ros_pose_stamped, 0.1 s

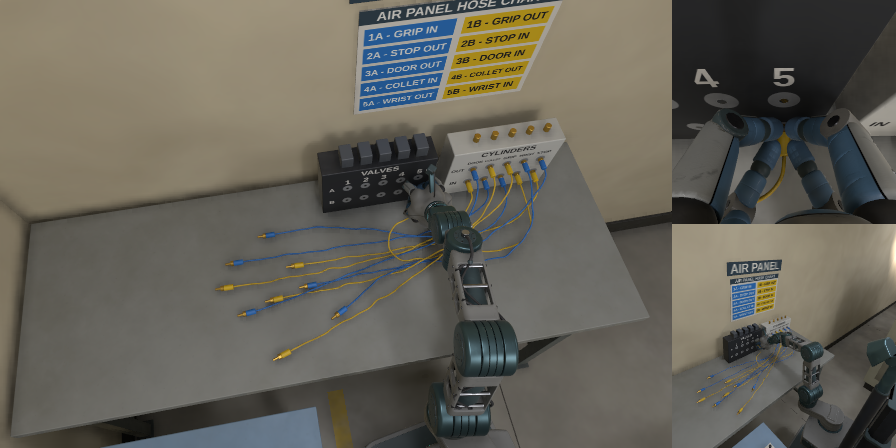R 742 -103 73, 72 -13 -68, -60 -61 -52, 12, tips 0 -14 157, 15 0 157, 0 17 158, -17 0 158. Base. Camera 176 331 1226, 43 -16 -89, -33 -94 1
pose: {position: {x: 0.7422, y: -0.1034, z: 0.0729}, orientation: {x: -0.812, y: 0.423, z: -0.384, w: 0.118}}
gripper: {position: 0.0124}
thumb: {thumb_x: 0.0000, thumb_y: -0.0144, thumb_z: 0.1569}
index: {index_x: 0.0147, index_y: 0.0000, index_z: 0.1569}
middle: {middle_x: 0.0000, middle_y: 0.0170, middle_z: 0.1578}
ring: {ring_x: -0.0170, ring_y: 0.0000, ring_z: 0.1578}
base: {forward: 0.0000, left: 0.0000, turn_left: 0.000}

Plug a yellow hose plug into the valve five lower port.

pose: {position: {x: 0.7466, y: -0.1038, z: 0.0722}, orientation: {x: -0.806, y: 0.420, z: -0.399, w: 0.124}}
gripper: {position: 0.0000}
thumb: {thumb_x: 0.0000, thumb_y: -0.0214, thumb_z: 0.1579}
index: {index_x: 0.0217, index_y: 0.0000, index_z: 0.1579}
middle: {middle_x: 0.0000, middle_y: -0.0110, middle_z: 0.1388}
ring: {ring_x: 0.0080, ring_y: 0.0000, ring_z: 0.1408}
base: {forward: 0.0002, left: 0.0000, turn_left: 0.000}
